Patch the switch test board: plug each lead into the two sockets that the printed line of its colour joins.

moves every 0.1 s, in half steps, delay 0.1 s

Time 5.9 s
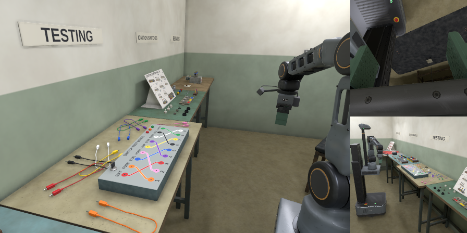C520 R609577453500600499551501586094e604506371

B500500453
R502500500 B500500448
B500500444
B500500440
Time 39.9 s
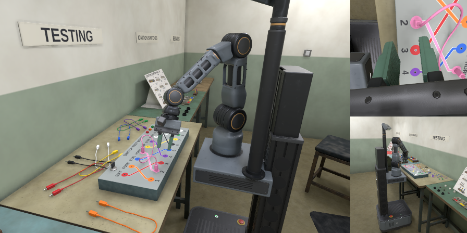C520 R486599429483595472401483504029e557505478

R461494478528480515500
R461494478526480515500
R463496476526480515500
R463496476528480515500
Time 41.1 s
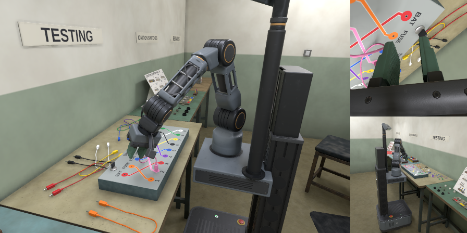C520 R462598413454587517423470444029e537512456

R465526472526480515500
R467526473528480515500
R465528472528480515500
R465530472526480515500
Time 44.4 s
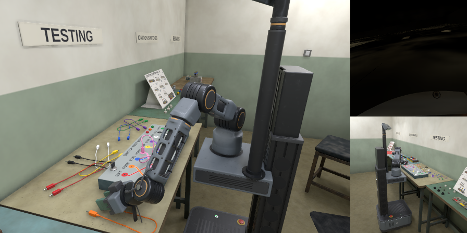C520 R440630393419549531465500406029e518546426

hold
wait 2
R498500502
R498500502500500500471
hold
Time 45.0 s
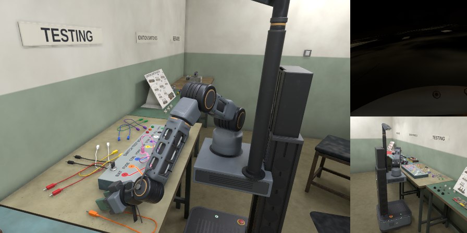C520 R440630393419550530465500406029e518546426

hold
hold
hold
hold
hold
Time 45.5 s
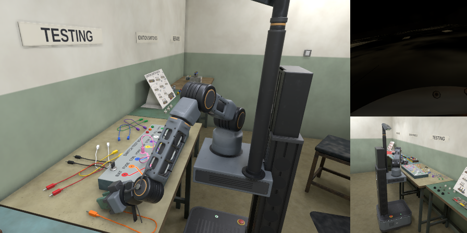C520 R440630393419550530465500406012e518546426

hold
R500496500
R500470504500500496500
R501444510497498490500
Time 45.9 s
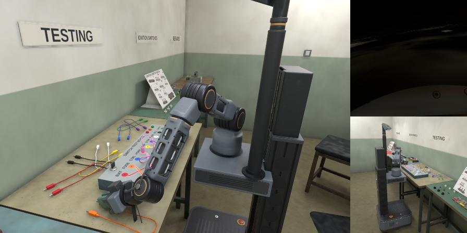C520 R440630394419550531465500406011e519544427

R504432522492498481500
R507438531491498471500
R510446533490498467500
R510452533490500465500
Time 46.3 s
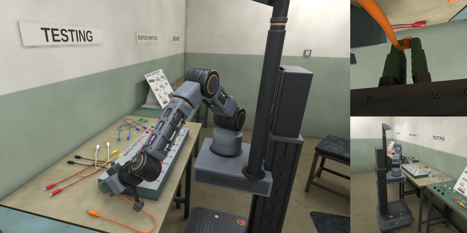C520 R441616398428564526467501406011e522530437

R510456533490500465500
R510460533490498465500
R510462533490498467500
R510464533488498465500
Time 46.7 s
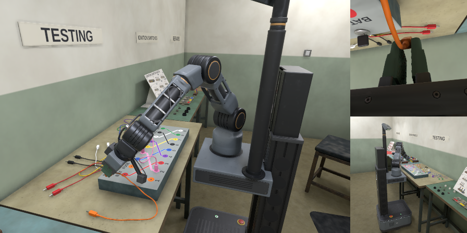C520 R443607405445581521467502405011e524524445

R512474533488498465500
R511484531490498467500
R511494531490498465500
R514502533490498465500
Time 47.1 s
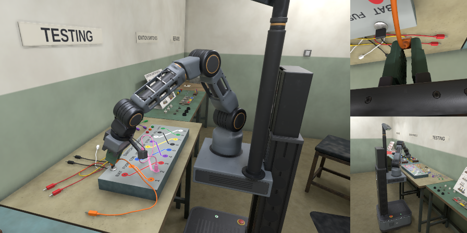C520 R445601412470595512469502405011e523520453

R514506533488498467500
R513508531488498467500
R511508531490498465500
R511508531490498465500
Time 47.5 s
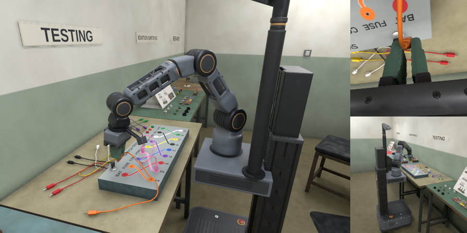C520 R448602419492600504471501404011e520520456

R513506531488498467500
R515506531488498467500
R513508531490498467500
R513514531490498465500
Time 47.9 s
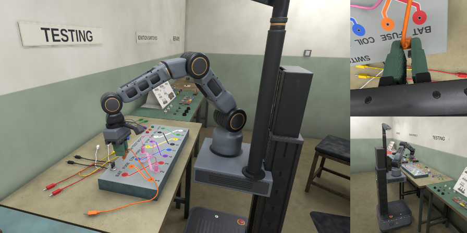C520 R451603425517598496473501404011e515523460

R516518532488498465500
R515522531490498467500
R511530523493498475500
R508536515496498484500
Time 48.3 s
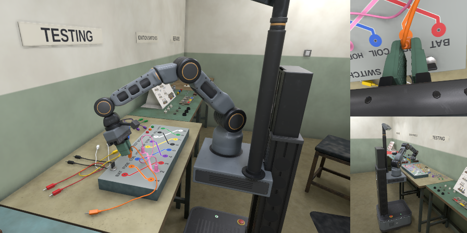C520 R454608433544589488474500403011e506530463

R505524508497500492500
hold
R500502500
hold
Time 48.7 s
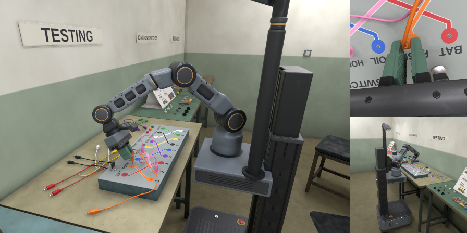C520 R455612434549586487475499403011e504532463

R498500500
R496502498
R494506497502500502500
R492508497
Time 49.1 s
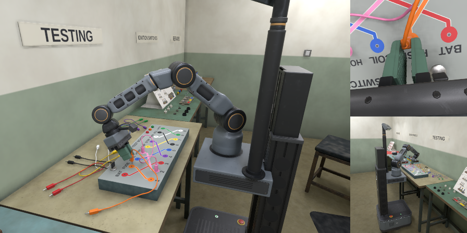C520 R454613434548587487475500403011e503533463

R496508498
R498510500
R500512500
R500512500
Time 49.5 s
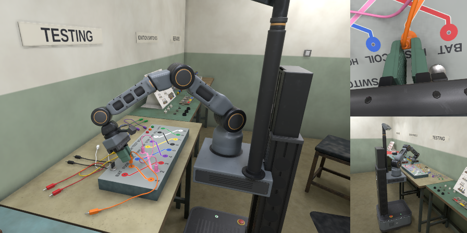C520 R453615433548587488475500403011e503534462

R500512500
R498514500
R498512500
R498514500
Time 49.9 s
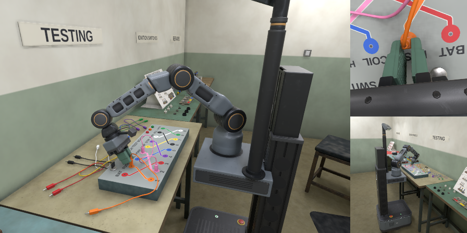C520 R454617433549586488475500403011e502535462

R498516500
R498518500
R498520500
R498522500
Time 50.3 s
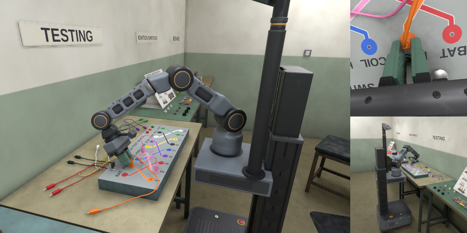C520 R454618433549586487475500403011e501536462

R498526500
R498502500500500500500
R498502500500500502500
hold
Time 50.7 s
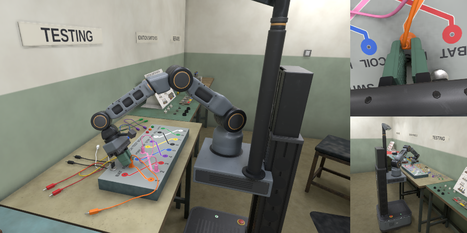C520 R454618433550586487475500403011e501536462

hold
hold
hold
R500500500500500500500
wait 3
R500500500500500500518
hold
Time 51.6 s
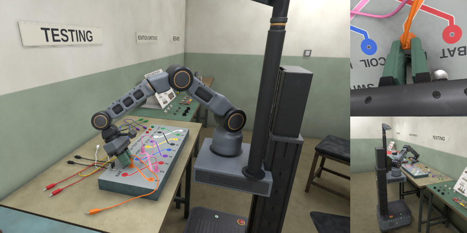C520 R454618433549586487475500403011e501536462

hold
hold
hold
hold
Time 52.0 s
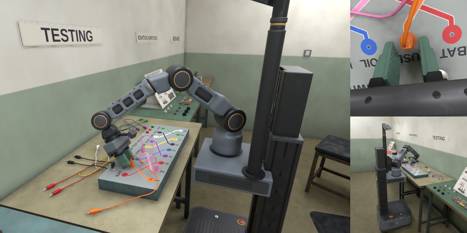C520 R454618433549586487475500403029e501536462

R498496500
R492474503500500502500
R486444504502500504500
R482420500503498510500
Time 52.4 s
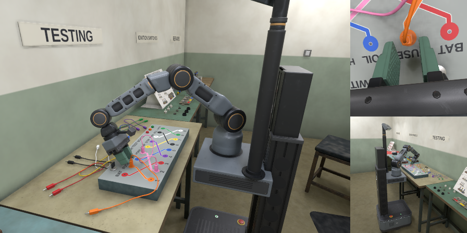C520 R452612434548587488475500403029e503534462

R481410494504496516500
R485422488505494524500
R488442479507492531500
R489466475508492533500
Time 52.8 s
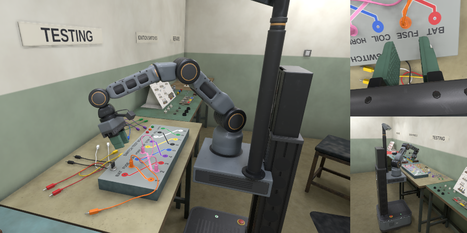C520 R448596431532594493479500402029e510527462

R489482475508492533500
R489492477506492534500
R491496473506490536500
R491498473506490536500
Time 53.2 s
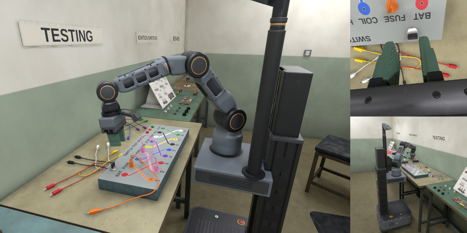C520 R446593426511599498485500401029e515522461

R491498473504490534500
R491498471502490534500
R491498469502490534500
R490498467504490534500
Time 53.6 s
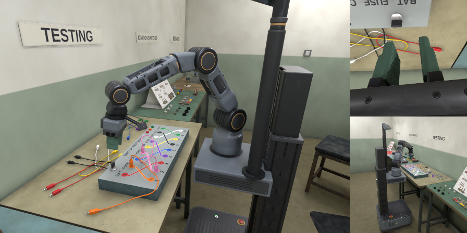C520 R444593419481598501494500400029e524518459

R488498467502490534500
R490500465500488534500
R490498463500486534500
R489500459500486534500
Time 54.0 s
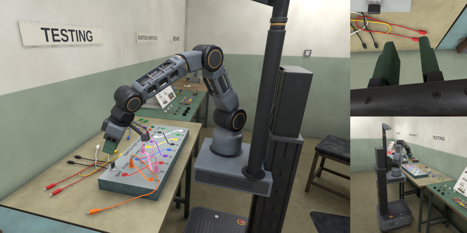C520 R442593412459591499501500400029e527516457

R487504457498486532500
R487516453498484532500
R487526451497482530500
R485540451495482527500
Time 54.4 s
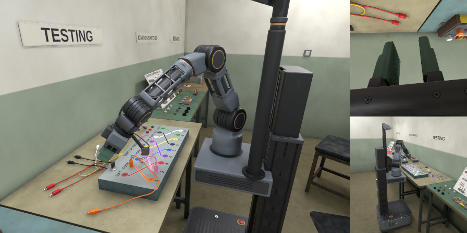C520 R439595402439579492513500401029e529516454

R487550453494484521500
R487558455496484517500
R487564457498484514500
R485572457497484510500
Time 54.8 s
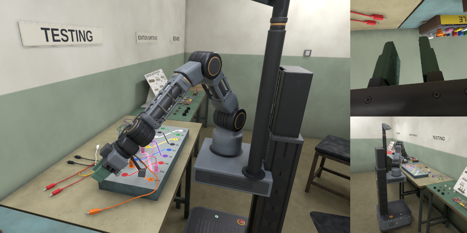C520 R437607392430568481526500403029e525522448

R485576457497486506500
R489568469498490504500
R492556483500494502500
R495530492
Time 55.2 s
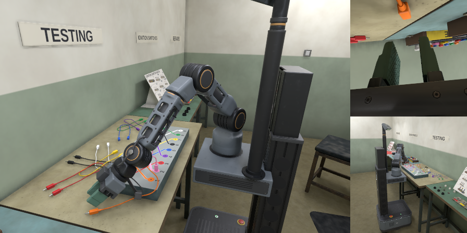C520 R434624384429566474535500406029e516533439

R498508498498498502500
hold
R500498502500500500500
hold
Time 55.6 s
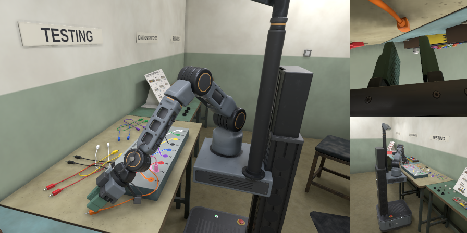C520 R434625384429565473536500407029e516534439

hold
R502512502
R502522502502500498500
R502528500
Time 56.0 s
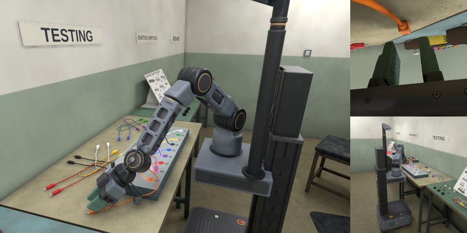C520 R435627384429565473536500407029e515534439

R500524500500498500500
R500516500
hold
hold
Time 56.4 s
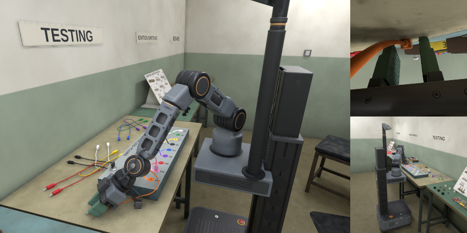C520 R435631384430566473536500407029e514537438

R500500502500500500471
hold
hold
R500500500
hold
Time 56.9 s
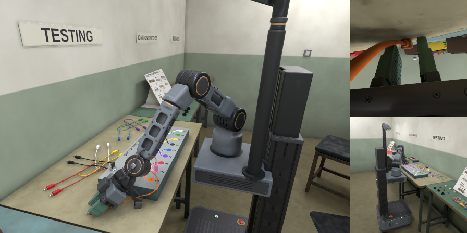C520 R435631384430566473536500407020e514537438

hold
hold
hold
R500496500
R502468500500502500500
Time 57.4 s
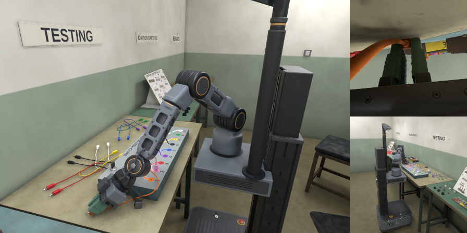C520 R435631384430566473536500407011e514537438

R506438497500504500500
R523424487498512500500
R536438478498520500500
R541496473500522500500
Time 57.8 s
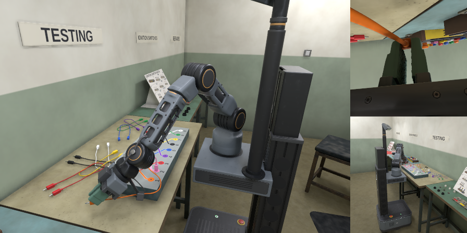C520 R438618382428565477530499405011e519531439

R536556476502520500500
R520574484502514500500
R511558493500506498510
R506532497498502498509
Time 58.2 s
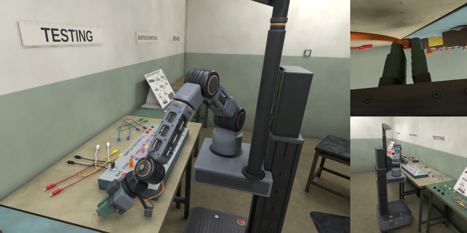C520 R444629378426566487518500402011e520537431

hold
hold
hold
hold
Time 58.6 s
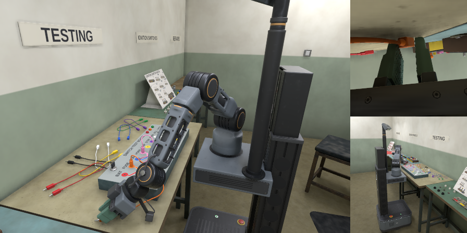C520 R445631377426566487518500402020e520537431

R500500502500500502500
R500498502501500508500
R500494500497500512500
R502494500496500519500
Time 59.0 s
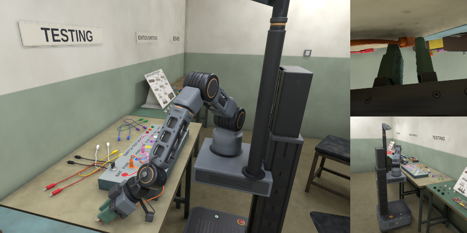C520 R445630378423562486517500402020e521538431

R504498500496500523500
R504504500498500518500
R502504500497500512500
hold
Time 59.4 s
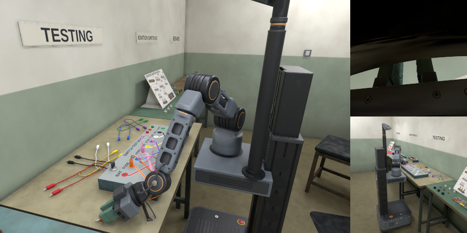C520 R445630378416552485517500402020e521539429

R500502500498500502500
hold
hold
R500500500500500500480
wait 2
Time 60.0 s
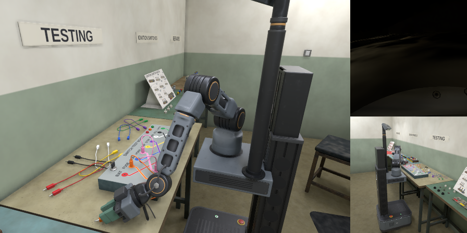C520 R445630378415550485517500402020e521540428

hold
hold
hold
R500494502
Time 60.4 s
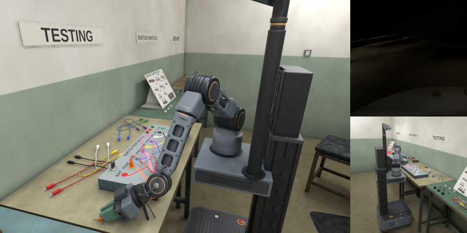C520 R445630378415550485518500402011e521540428

R500468504498502500500
R503436506496504498500
R505412510487510495500
R508406515481516492500
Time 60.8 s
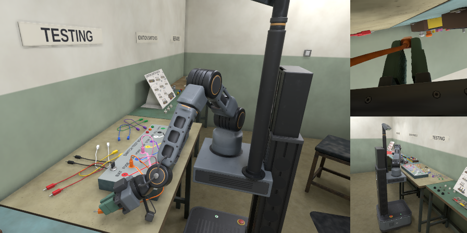C520 R446618379415550485514495401011e525532433

R510418519475520491500
R510438521473522491500
R510462519473524491500
R510480519475524491500
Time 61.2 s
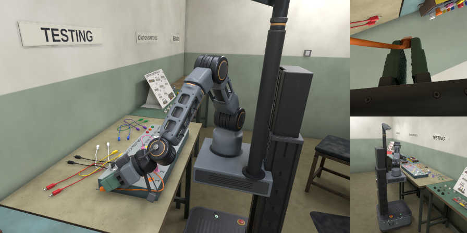C520 R448604383417554489496475403011e530523440

R510486519473524491500
R510488519473524491500
R512492519473524491500
R512492519475524493500
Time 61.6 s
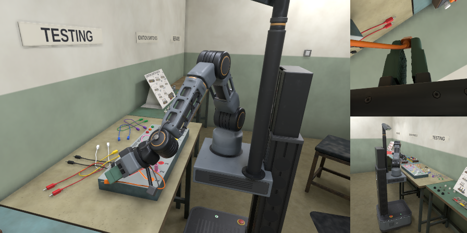C520 R450602387419558493477457413011e532520443

R512492519475524493500
R514492519473524493500
R514492519473524493500
R514492517475524493500
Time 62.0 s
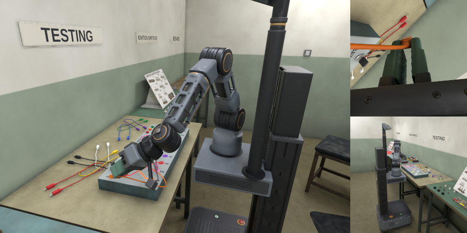C520 R453600391421561496461444427011e534518446

R514494517475524493500
R514494517475524493500
R514492517475524493500
R514494517475526493500
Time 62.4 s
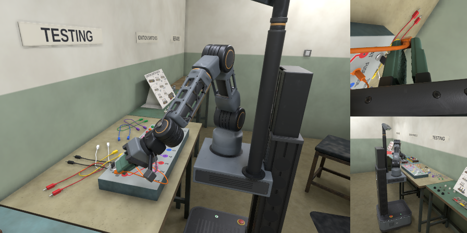C520 R457598395424565498444433450011e537515449

R514492517473526493500
R514494517473526495500
R514494517475526495500
R516494514477526492500
